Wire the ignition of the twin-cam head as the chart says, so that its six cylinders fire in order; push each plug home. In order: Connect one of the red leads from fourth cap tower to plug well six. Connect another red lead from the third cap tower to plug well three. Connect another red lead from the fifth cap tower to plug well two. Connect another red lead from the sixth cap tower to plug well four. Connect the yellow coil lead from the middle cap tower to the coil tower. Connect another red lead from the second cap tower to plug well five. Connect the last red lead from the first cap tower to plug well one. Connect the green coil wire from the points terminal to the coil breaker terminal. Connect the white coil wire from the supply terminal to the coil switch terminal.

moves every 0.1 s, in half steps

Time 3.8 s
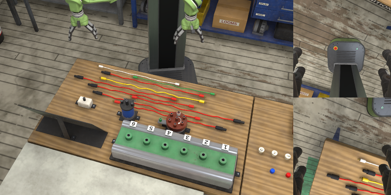C552 R402815609500600500600500507126t518426647i518574647m482574647r482426647e462769655 L550814597500600500400500493126t518574647i518426647m482426647r482574647e577768668

R501498502 L501498502t500499500i500501500m500501500r500499500
R493498508503498505500t500506500i500494500m500494500r500506500 L510498493496500495500t500494500i500506500m500506500r500494500
R480498514508492512500t500512500i500489500m500489500r500511500 L522498476489500490500t500488500i500512500m500512500r500488500
R459494522516484524500t500511500i500489500m500489500r500511500 L539494453476500482500t500489500i500512500m500512500r500488500
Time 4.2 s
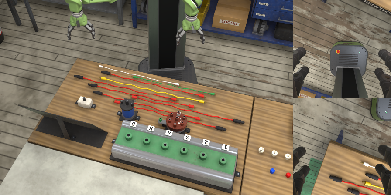C552 R399814611494600504599506511114t518435647i518565647m482565647r482435647e462769654 L553814593505600494400505493114t518565647i518435647m482435647r482565647e577769667

R439490529523478535500t500509499i500489499m500489499r500510499 L558486426464500471500t500491500i500511500m500511500r500489500
R425480533529474542500t500506500i500489500m500489500r500511500 L569472408454500464500t500494500i500511500m500511500r500489500
R416466533533470546500t500505500i500489500m500489500r500511500 L573454397448500460500t500495500i500511500m500511500r500489500
R413450526537468551500t500505500i500488500m500488500r500512500 L571438398445500459500t500495500i500511500m500511500r500489500
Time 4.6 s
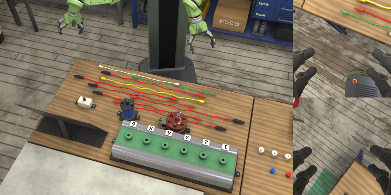C552 R381809617462590520589530535093t518443647i518552647m482552647r482448647e462770653 L568807572530588463405528487092t518556647i518448647m482448647r482552647e576772665

R415440521539468550500t500507500i500489500m500489500r500511500 L564424401442500461500t500493500i500511500m500511500r500489500
R421428511539468550500t500508500i500489500m500489500r500511500 L553410406440502462500t500492500i500511500m500511500r500489500
R428418503539468550500t500508500i500488500m500488500r500512500 L541396414441504464500t500491500i500512500m500512500r500488500
R438410492539468550500t500509500i500488500m500488500r500512500 L528386423440506467500t500491500i500512500m500512500r500488500
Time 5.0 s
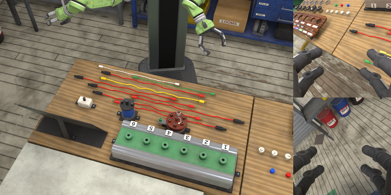C552 R363793619428563530564543564070t518453647i518539647m482539647r482461647e463771652 L579786552549555432414544473069t518547647i518461647m482461647r482539647e575775663

R446404479539468550500t500509500i500488500m500488500r500512500 L516380431438508467500t500491500i500512500m500512500r500488500
R457396470542470551500t500509500i500488500m500488500r500512500 L500374440438512467500t500492500i500512500m500512500r500488500
R467392463542470551500t500510500i500488500m500488500r500512500 L485368450437516470500t500490500i500513500m500513500r500487500
R481390456542472551500t500512500i500494500m500494500r500506500 L471368463438518472500t500488500i500511500m500511500r500489500
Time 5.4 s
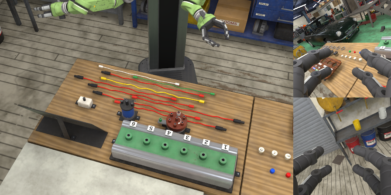C552 R354770611406524524532537587044t518465647i518525647m482525647r482475647e464773651 L578758538549509414422547460043t518535647i518476647m482476647r482524647e574778661

R495386456544478550500t500512500i500494500m500494500r500506500 L459368475439520474500t500488500i500506500m500506500r500494500
R510386455545484552500t500512500 L454370491438520472500t500487500i500503500m500503500r500497500
R522382454545486554500t500506498i500488497m500488497r500512497 L455368508438518472500t500494498i500510497m500510497r500490497
R537386447545488554500t500520492i500469486m500469486r500532486 L454376524441516473500t500481492i500529486m500529486r500471486
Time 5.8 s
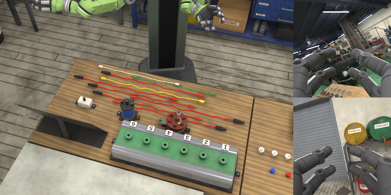C552 R356745601403481514511514598022t518478646i518516645m482516645r482484645e465775650 L568729537535462414425543450021t518522646i518485646m482485646r482515646e573781658

R548390442545490554500t500501500i500499500m500499500r500501500 L452386538441514475500t500498499i500501499m500501499r500499499
R559400432545490554500t500511497i500491496m500491496r500509496 L446400545443514474500t500489497i500510496m500510496r500490496
R570408425545488554500t500493504i500518507m500514505r500486505 L436414548450518473500t500506504i500483507m500487505r500513505
R580422416547488553500 L425432542458522471500
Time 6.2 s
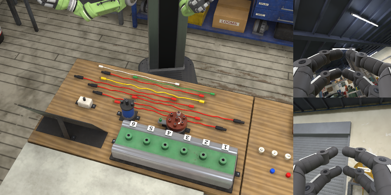C552 R367726587414449498505487599005t518486644i518508643m482508643r482492643e466777649 L556710545519431430427537443004t518513644i518493642m482492643r482508643e571786654

R587434408549488552500 L413448537467526467500i500488504
R590454400552488549500 L405476519483528464500
R594474394552486544500i500502500 L399506492499530461500
R586494397553486537500 L411536467518524463500
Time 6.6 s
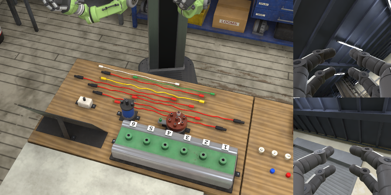C552 R389715562440429464507450586024t518480647i518520647m482520647r482480647e467779647 L533705547483423438427552455022t518519646i518481646m482481647r482519647e570788651

R570516405551490529500 L434558449535516470500
R557530411551492523500 L448572443541510474500
R552550409557492517500 L459590437550506474500
R550572405564494514500 L471610434560500476500
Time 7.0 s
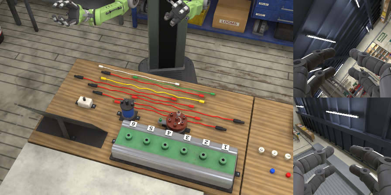C552 R399722544452438439513426566025t518480647i518521647m482520647r482480647e468780647 L523720535468446422436573476022t518519646i518481646m482481647r482519647e569787649

R546596410569496510500e509490500 L482624440564496476500e496494497
R542610420570496507500e508496498 L492630451564494476500
R538620435571496504500e507506497 L492634469566498475500
R538624449570498502500 L490634487564502476500
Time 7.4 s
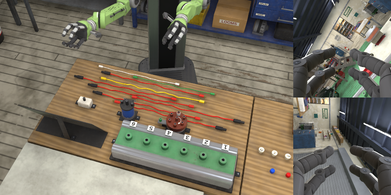C552 R408750524456478413517403516025t518480647i518521647m482520647r482480647e470779647 L519753523465499406452586517022t518519646i518481646m482481647r482519647e568785647

R537628465570500502500 L488634508564506476500
R534632484571500504500 L491630524563508475500
R530628503571500504500 L495622540564510476500
R526622518570502502500 L497616555564510476500
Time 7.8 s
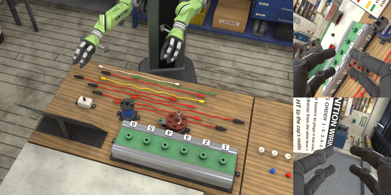C552 R415779521455522413520408466025t518480647i518521647m482520647r482480647e472778646 L517782529464546419468575558022t518519646i518481646m482481647r482519647e567782646

R522616536571506504500 L501608568564512476500
R513610551570510507500 L508598578564512476500
R509596566568512508500 L518584589564510476500
R506584579569512510500 L526574596563508475500
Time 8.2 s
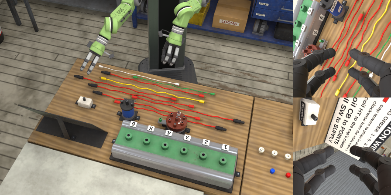C552 R417803534448558438520437425025t518480647i518521647m482520647r482480647e474776646 L519804547470583453484545588022t518519646i518481646m482481647r482519647e566778644

R502566592568514512500 L537558597560506472500
R500550598565516516500 L548542592557504471500
R498530598561516517500 L554526581550502470500
R497516592556516516500 L556514566541502470500
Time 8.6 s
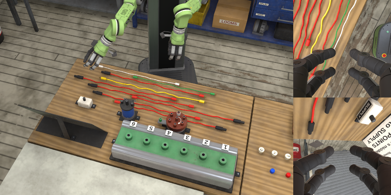C552 R416814555435572474516480403025t518480647i518521647m482520647r482480647e475774646 L529813566488599488493511599022t518519646i518481646m482481647r482519647e566773643

R497502572544514513500 L546506547530500475500
R497498550529510510500 L535502528517500481500
R499496527516504506500 L519498513508500489500
hold
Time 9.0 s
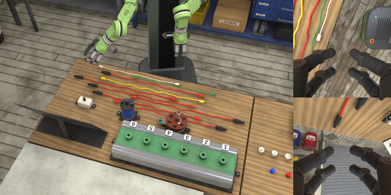C552 R415814564430571492512500401025t518480647i518521647m482520647r482480647e476773645 L535813572500600500494500600022t518519646i518481646m482481647r482519647e565768642

hold
hold
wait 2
R504498503 L503498505
hold
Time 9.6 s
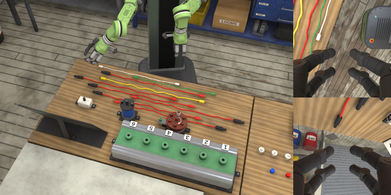C552 R415814564430571492511500401025t518480647i518521647m482520647r482480647e476773645 L535813572500600500493500600022t518519646i518481646m482481647r482519647e565768642

hold
hold
L503500501 B501502499
B506507494
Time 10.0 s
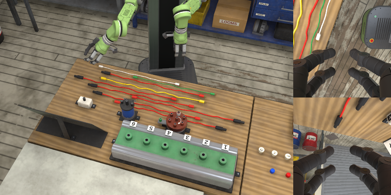C552 R415814565430571492511500401025t518480647i518521647m482520647r482480647e476773645 L535813572500600500494500600022t518519646i518481646m482481647r482519647e565768642

B514515486
B523523478
B530531472
B537537466
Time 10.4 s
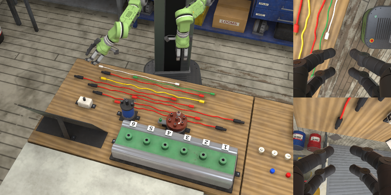C552 R418814563429571497504500400025t518480647i518521647m482520647r482480647e483773640 L538813562500600499501501600022t518519646i518481646m482481647r482519647e572768631

B542542461
B545545458
B546547457
B546547456
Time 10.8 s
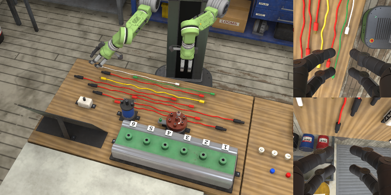C552 R424814559430571506492500400025t518480647i518521647m482520647r482480647e497773628 L543813543500600500513500599022t518519646i518481646m482481647r482519647e584768608

B546546457
B543543459
B539539463
B534534468
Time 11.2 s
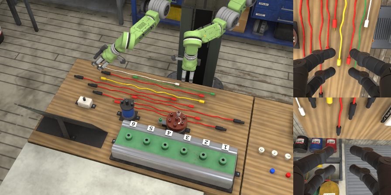C552 R428814555431571514480500402025t518480647i518521647m482520647r482480647e509773615 L544813525499600500525500597022t518519646i518481646m482481647r482519647e593768585

R498498505 B527528475
B519520481
B511512488
hold
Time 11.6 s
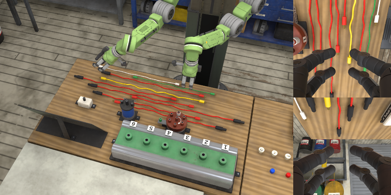C552 R429813553431570518475500403025t518480647i518521647m482520647r482480647e514773608 L544813518499600500530500596022t518519646i518481646m482481647r482519647e596768573

hold
hold
hold
hold
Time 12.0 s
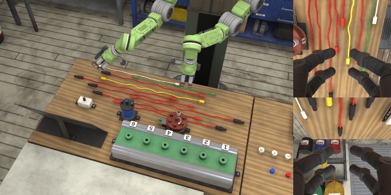C552 R428814555432571517475500403025t518480647i518521647m482520647r482480647e514773608 L543813519500600500530501595022t518519646i518481646m482481647r482519647e596768573

hold
hold
hold
hold
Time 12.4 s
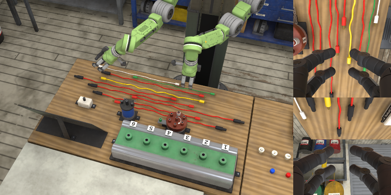C552 R429814554431571518475500403025t518480647i518521647m482520647r482480647e514773608 L543813518500600500530500596022t518519646i518481646m482481647r482519647e596768573

hold
R501500502 L501500502
R502512499e498514496 L502512499e499514498
R502528499e499530498 L504530498e499530498
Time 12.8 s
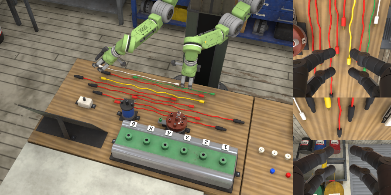C552 R429816554432571518475500403025t518480647i518521647m482520647r482480647e514774608 L543815518500600500530500595022t518519646i518481646m482481647r482519647e596769572

R503540501e500540500 L504540500e499540498
R503536501e500540500 L503538501e499540498
R504526503e499532498 L502528504e499532498
L502512504
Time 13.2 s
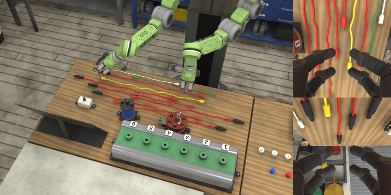C552 R429823554432571518475500403025t518480647i518521647m482520647r482480647e514782608 L543823518500600500530500596022t518519646i518481646m482481647r482519647e596778573

hold
hold
hold
hold
R500508491 L502510495
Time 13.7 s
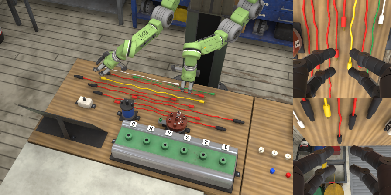C552 R429823554432571518475500403025t518480647i518521647m482520647r482480647e514782608 L543823518500600500530500595022t518519646i518481646m482481647r482519647e596778573

R500520482 L504524489
R501534475 L506542484
R501546473500502500500 L503554483
R501550473 L504560485500500500500
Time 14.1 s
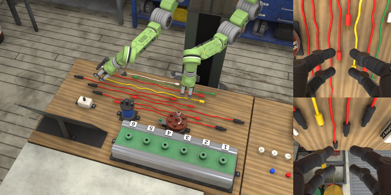C552 R428830549432571518474500403025t518480647i518521647m482520647r482480647e512783603 L544831515500600500530500596022t518519646i518481646m482481647r482519647e596781571

R501548479 L503556488
R502538490 L504544494
R502526499 L503526501
R504512503 L504510503
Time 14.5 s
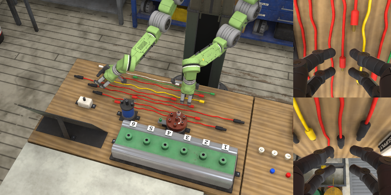C552 R428838546432571519474500403025t518480647i518521647m482520647r482480647e511784600 L544840513500600500530499596022t518519646i518481646m482481647r482519647e596784570

L504502503
hold
hold
R489506505 L504510503
